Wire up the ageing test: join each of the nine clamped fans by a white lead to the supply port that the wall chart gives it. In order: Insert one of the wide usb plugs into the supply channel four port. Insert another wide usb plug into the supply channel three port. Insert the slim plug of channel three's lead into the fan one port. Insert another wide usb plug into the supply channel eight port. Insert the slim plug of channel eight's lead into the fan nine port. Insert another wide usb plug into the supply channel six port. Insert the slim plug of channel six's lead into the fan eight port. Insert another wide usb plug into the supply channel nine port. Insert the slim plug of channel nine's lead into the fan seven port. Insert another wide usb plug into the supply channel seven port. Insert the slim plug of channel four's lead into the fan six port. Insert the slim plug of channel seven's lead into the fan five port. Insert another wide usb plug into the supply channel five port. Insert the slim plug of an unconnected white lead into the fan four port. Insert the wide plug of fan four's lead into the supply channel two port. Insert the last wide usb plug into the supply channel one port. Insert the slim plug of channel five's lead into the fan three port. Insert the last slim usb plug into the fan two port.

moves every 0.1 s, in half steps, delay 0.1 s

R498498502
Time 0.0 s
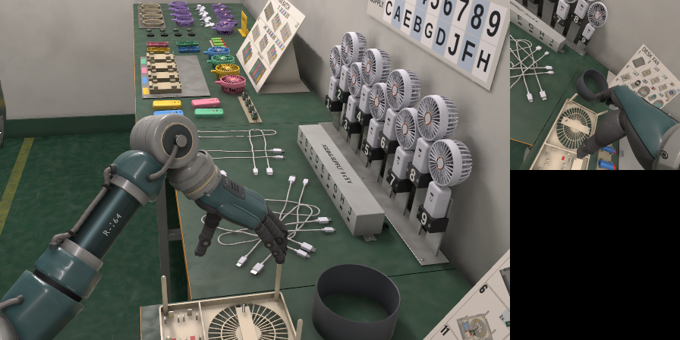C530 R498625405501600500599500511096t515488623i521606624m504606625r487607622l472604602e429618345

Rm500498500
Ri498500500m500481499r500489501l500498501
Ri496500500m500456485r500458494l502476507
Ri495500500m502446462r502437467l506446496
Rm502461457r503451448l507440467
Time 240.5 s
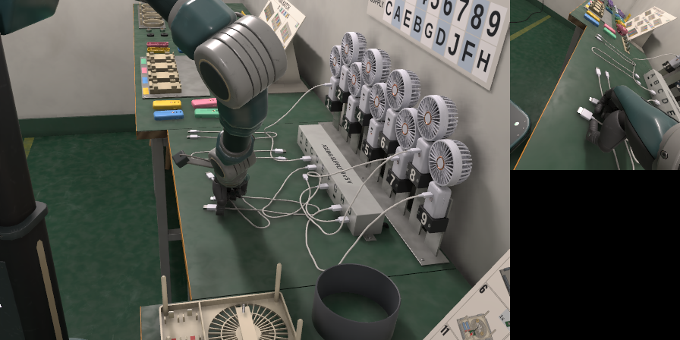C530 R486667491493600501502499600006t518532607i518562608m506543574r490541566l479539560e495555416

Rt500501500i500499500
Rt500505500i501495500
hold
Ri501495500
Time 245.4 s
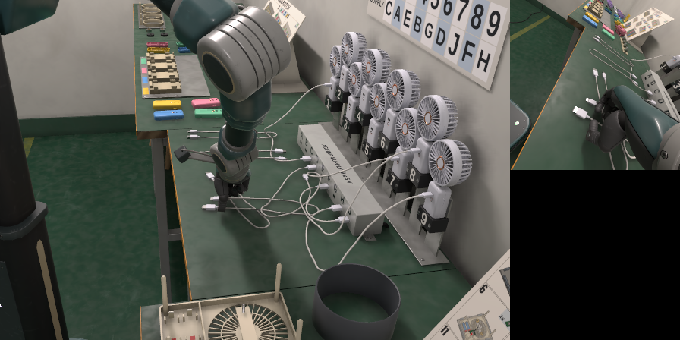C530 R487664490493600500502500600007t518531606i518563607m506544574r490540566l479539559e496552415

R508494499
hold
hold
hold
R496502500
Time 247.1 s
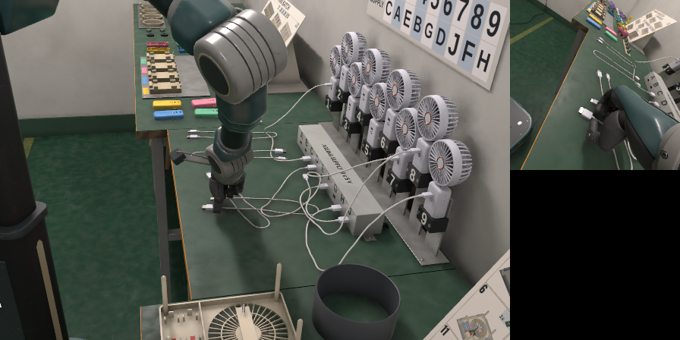C530 R484665489493600500500500600007t518531606i518563607m506544574r490540566l479539559e495553414

R503508508
R503508506
R504508504
R502508504
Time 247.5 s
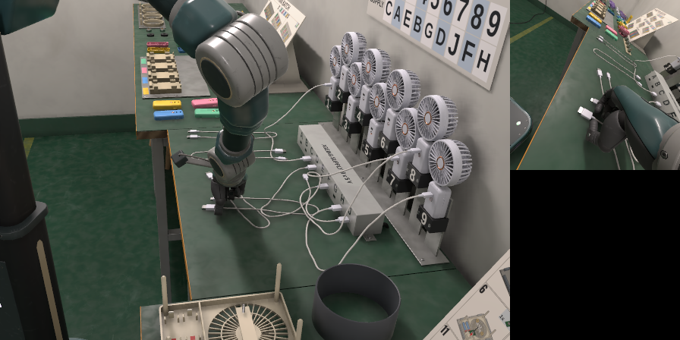C530 R485667491493600500500500600007t518531606i518563607m506544574r490540566l479539559e495554416

R502508504
R498500500i500500501
hold
hold
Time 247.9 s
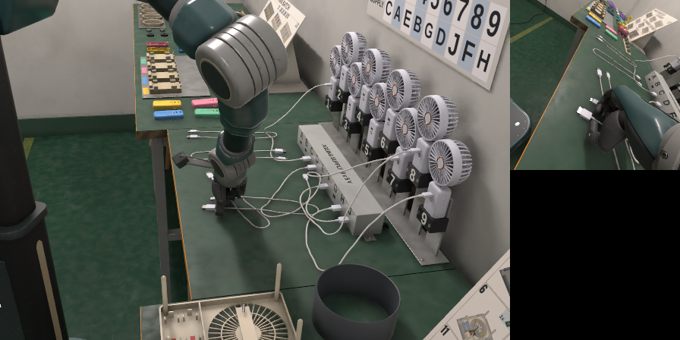C530 R485667491493600501500499600007t518531606i518562608m506544574r490540566l479539559e495555416

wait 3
R498502500
R498504500
hold
hold
R498508500
R498512500
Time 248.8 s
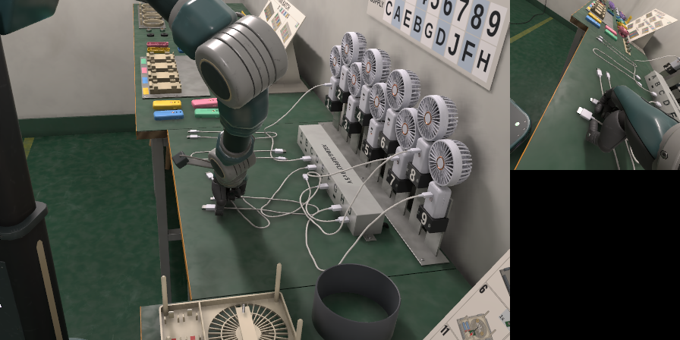C530 R485667491493600501500499600007t518531606i518562608m506544574r490540566l479539559e495555416

R498512498i499501501
hold
hold
R498514498
R498518496i499502502
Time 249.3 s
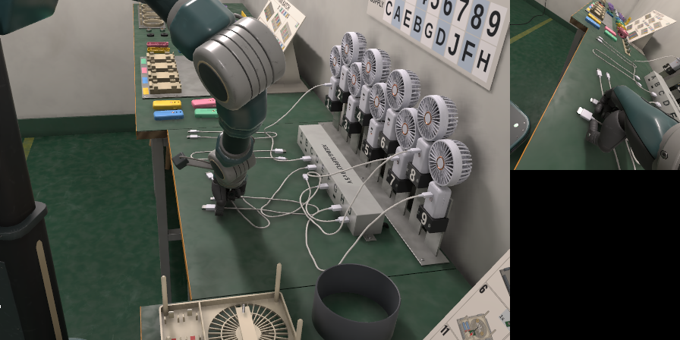C530 R485668491493600502500498600006t518531606i518561607m506544574r490540566l479539559e495556416

R498518496496500500500
Ri499503503
hold
hold
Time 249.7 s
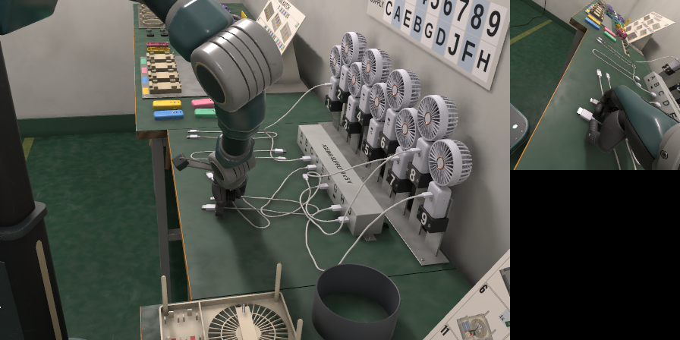C530 R485668492493600504500496600006t518531606i518561606m506544574r490540566l479539559e494556416

Rt500505500i500498502
hold
Ri500497501
Rt500502500i500497501
Rt500502500
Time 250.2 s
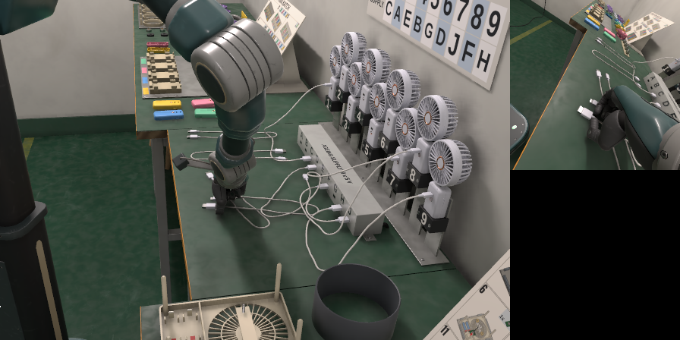C530 R485668492493600504500496600000t518536606i518558606m506544574r490540566l479539559e494556416

hold
Rt500502500i500497502
Rt500502500
Rt500502500
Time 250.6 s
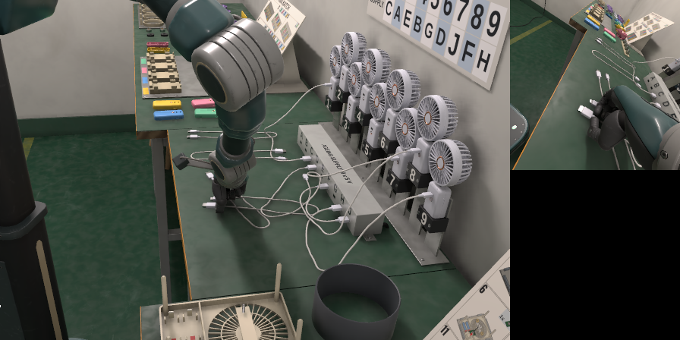C530 R485668492493600504500496600000t518538606i519557607m506544574r490540566l479539559e494556416

Rt500503500i501496501
Rt500504500
Rt500504500
Ri500496500
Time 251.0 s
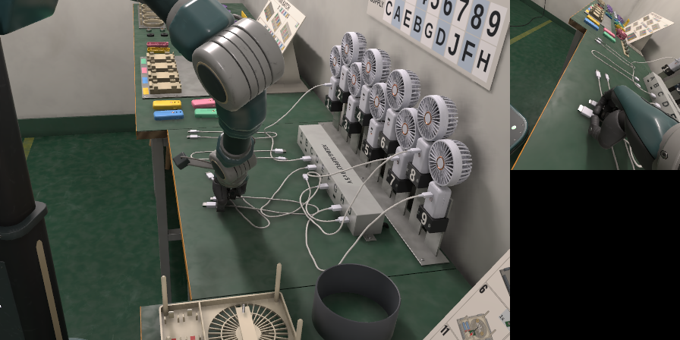C530 R486667493493600504500496600000t518541607i519556608m506544574r490540566l479539559e495556416

Rt500503497i500496498
Rt502513491i502487492m500500497r500500498l500500498
Rt504521483i505480485r500500497
R495516488t504524481i505477483m500500497r500500497l501500497
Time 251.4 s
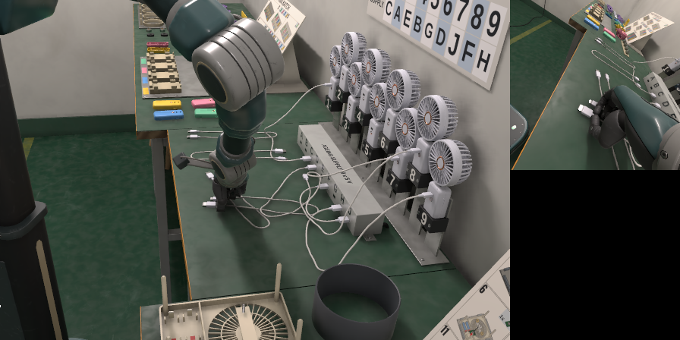C530 R486667493493600504500496600000t518542606i520556607m506544572r490540565l479539558e495556416

R495508490m501500497r500500497
R499500492i505478484m501500497r500500497l501501498
R498490498t505524480i505477483m500500497r500500497l500500498
R498480502m500500497r500500497l500500498
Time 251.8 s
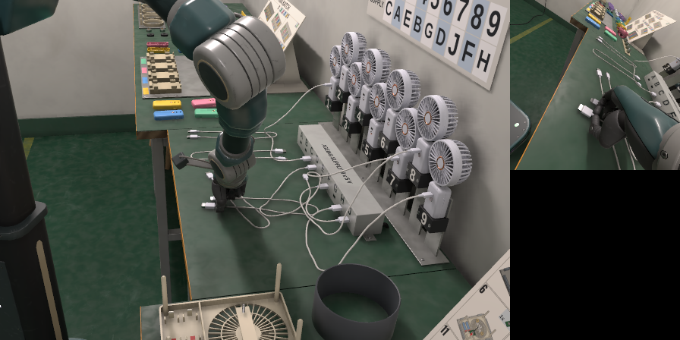C530 R485667491493600502500498600000t517542607i519556607m507544569r490540562l479539556e495555416

R498474504t504521483i504479485m500500497r500501497l500500498
R498480502t503518487i503483489m500500497r500501497l500501498
Rt502514490i502486492m500500497r500501497l500501498
R498498500t502513492i502488493m500500497l500501498
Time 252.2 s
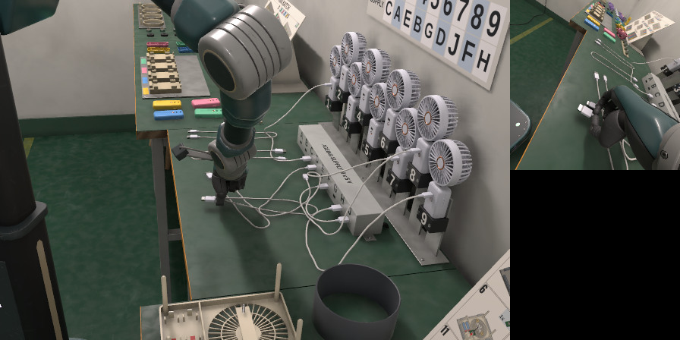C530 R485663491493600501500499600000t517542607i519556608m507544565r490540558l479540553e496552415

Rt502513491m500501498r500501499
hold
hold
Rr499502499l500501500
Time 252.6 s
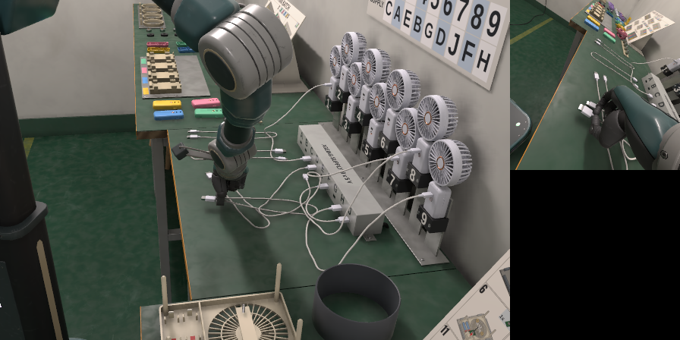C530 R485663491493600501500499600000t517542607i519556608m507545562r490541556l478541551e496551415

hold
hold
R500500502500502500500
R508498501500514498500
R516498501500532498500
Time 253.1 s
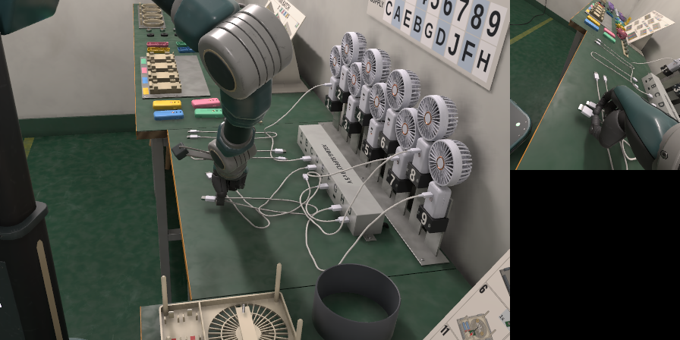C530 R485663491493600501500499600000t517542607i519556608m507545562r490543556l478542551e496551415

R526498502500554498500
R536496505500570498500
R540494503500576496500t503514490i503486491
R540496503500578496500t503517488i503484489
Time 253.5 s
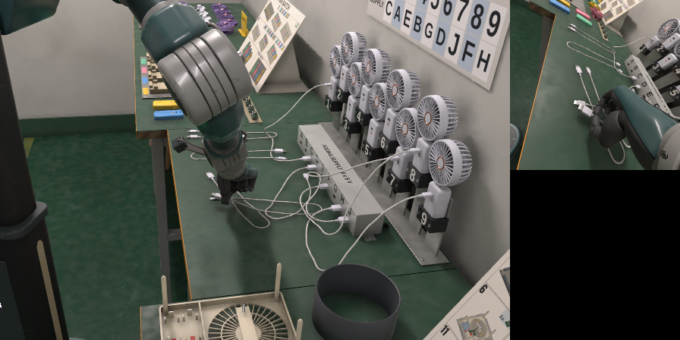C530 R491662492494600503536499593000t517542607i519556608m507545562r490543556l478542551e481559406

R540496505500578496500t504519486i504482487e371586505
R540496507498578496500t504521484i504480485
R542496508498578496500t505523481i505478483
R539496509498578498500t505525479i505476481e435576561
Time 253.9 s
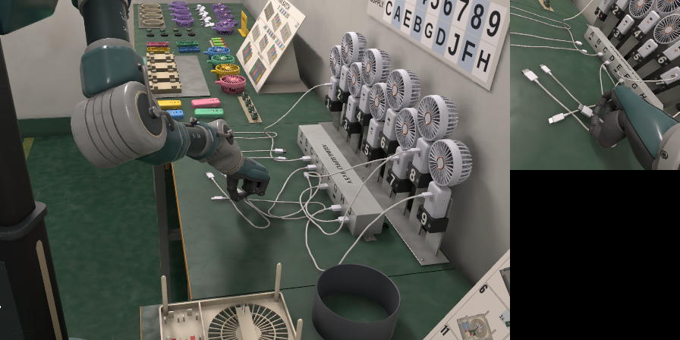C530 R500661492499600505581498559000t517542607i519556608m507545562r490543556l478542551e453577405

R541496510496578498500e485558563
R546496508496578496500e513550565
R543496510496578498500e528546571
R543494510496578498500e525550582
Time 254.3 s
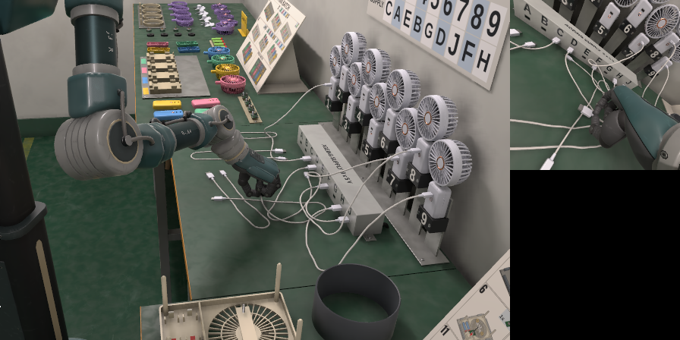C530 R509660494502600504600497505000t517542607i519556609m507545562r490543556l478542551e445591418

R543492510496578498500e524548592
R541494510496580498500e534540595
R546494508496578498500e537534604
R547494508496578500500e533530613
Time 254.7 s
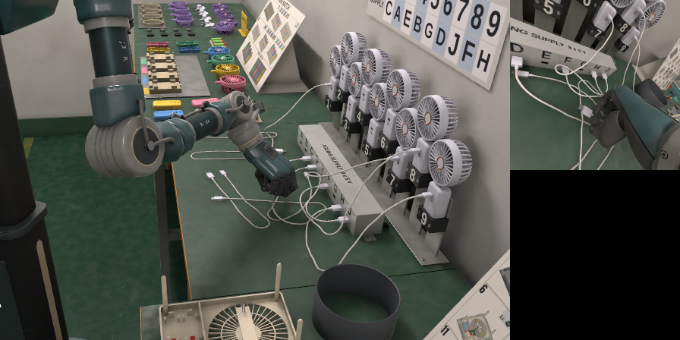C530 R518659495504600500586497449000t517542607i519556609m507545562r490543556l478542551e450600436

R547492510496578502500e530524625
R549494510496576500500e535512627
R555506513498566500500
R557516515498552500500
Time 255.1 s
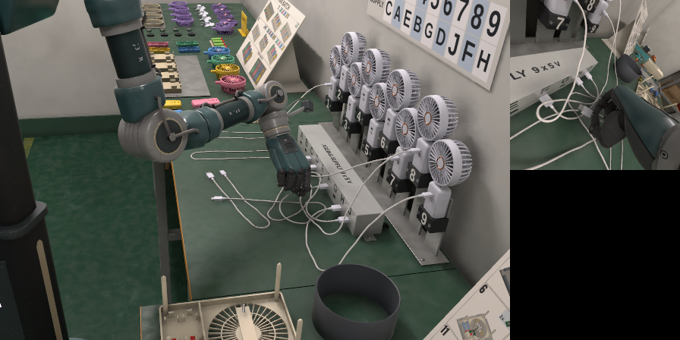C530 R529658496502600496545496411000t517542607i519556609m507545562r490543556l478542551e457605461

R541520510498530500500t505523481i505478482
R520522504t506525478i506476480
R506514499500502500500
Rt505523483i505479484
